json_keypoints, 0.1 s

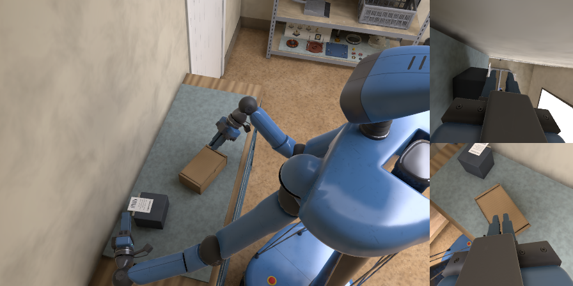R 534 133 172, 17 66 -73, 97 -22 3, 10. L 533 580 118, 80 -60 4, -4 1 100, 24. Base. Camera -142 754 1336, 46 -43 -78, -68 -74 0
{"right": {"points": [513.1, 53.4, 260.1, 519.3, 135.9, 171.9, 548.5, 129.2, 172.8]}, "left": {"points": [437.3, 651.9, 112.9, 532.0, 579.8, 139.8, 534.0, 579.6, 95.6]}, "base": [0.0, 0.0, 0.000]}

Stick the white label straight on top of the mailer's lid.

{"right": {"points": [513.2, 53.2, 260.0, 519.4, 135.6, 171.8, 548.6, 129.0, 172.7]}, "left": {"points": [455.6, 649.7, 94.5, 549.5, 575.6, 118.9, 550.3, 575.3, 74.6]}}
